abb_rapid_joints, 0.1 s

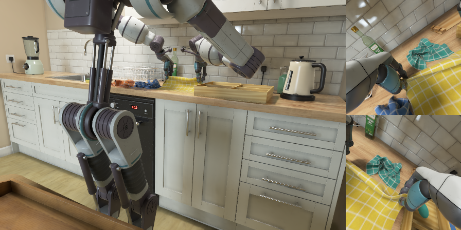R joints 63 30 -57 99 29 -84 54, 752 -65 986, -1 -1 -100, 100 -1 -1, 0, tips 22 42 153, 30 59 154, 5 57 152. L joints 110 42 -123 101 50 -49 81, 760 184 987, 1 1 -100, -100 0 -1, 0, tips 22 -48 152, 33 -67 154, 6 -63 153. Torso joints 552. Base. Camera -654 -606 1128, 86 45 -25, 47 -88 3
T_ROB_R: MoveAbsJ [62.8,29.7,-57.3,99.2,28.5,-83.6,54.1], vmax, fine, tool0;
T_ROB_R: g_MoveTo 0.0;
T_ROB_R: Set_thumb [21.8,41.7,152.6];
T_ROB_R: Set_index [29.9,59.2,153.7];
T_ROB_R: Set_middle [5.5,56.8,152.1];
T_ROB_L: MoveAbsJ [110.2,42.0,-122.6,100.7,49.9,-49.1,80.6], vmax, fine, tool0;
T_ROB_L: g_MoveTo 0.0;
T_ROB_L: Set_thumb [22.4,-48.4,151.9];
T_ROB_L: Set_index [32.5,-66.6,154.4];
T_ROB_L: Set_middle [6.2,-63.1,152.6];
Set_torso [552.2];
Set_base [0.0,0.0,0.0];

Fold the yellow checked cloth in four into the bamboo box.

T_ROB_R: MoveAbsJ [63.2,29.5,-57.5,98.2,28.8,-83.1,53.8], vmax, fine, tool0;
T_ROB_R: Set_thumb [24.6,67.8,143.3];
T_ROB_R: Set_index [28.4,41.8,145.4];
T_ROB_R: Set_middle [6.7,52.3,149.8];
T_ROB_L: MoveAbsJ [110.2,42.0,-122.6,100.4,50.3,-48.9,80.1], vmax, fine, tool0;
T_ROB_L: Set_thumb [24.5,-72.5,141.8];
T_ROB_L: Set_index [29.2,-48.2,146.2];
T_ROB_L: Set_middle [6.6,-57.8,149.7];
Set_base [-0.1,0.1,0.0];
